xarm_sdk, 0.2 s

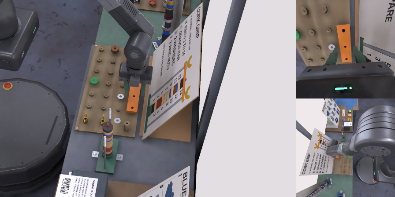R 602 -126 52, 0 0 -100, 100 8 0, 45. Base. Camera 753 -1186 1402, -6 61 -79, 98 18 7
arm.set_servo_cartesian([601.9, -125.8, 51.8, 179.8, 0.0, 94.7])
arm.set_gripper_position(347)
base.move(0.0, 0.0, 0.0)

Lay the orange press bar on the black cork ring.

arm.set_servo_cartesian([601.4, -126.6, 41.6, 179.8, 0.0, 94.7])
base.move(0.2, 0.1, 0.0)
